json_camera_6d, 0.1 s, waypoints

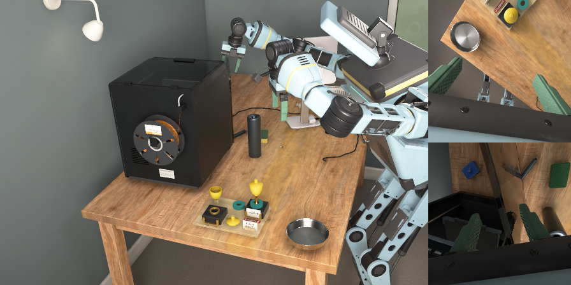R 72 -360 2176, -19 82 55, 98 18 7, 60. L 224 -111 1551, 6 88 46, -12 -45 88, 110. Base. Camera 1082, -7 -88 -46
{"right": {"position": [0.072, -0.360, 2.176], "rotation": [0.042, -0.550, 0.834, 0.981, 0.179, 0.069], "gripper": 0.060}, "left": {"position": [0.224, -0.111, 1.551], "rotation": [-0.991, 0.111, -0.076, -0.118, -0.453, 0.883], "gripper": 0.110}, "base": [0.000, 0.000, 0.000]}

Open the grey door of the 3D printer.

{"right": {"position": [0.072, -0.345, 2.176], "rotation": [0.038, -0.553, 0.833, 0.981, 0.180, 0.075], "gripper": 0.060}, "left": {"position": [0.225, -0.111, 1.551], "rotation": [-0.991, 0.112, -0.075, -0.118, -0.454, 0.883], "gripper": 0.110}, "base": [0.001, 0.000, 0.001]}
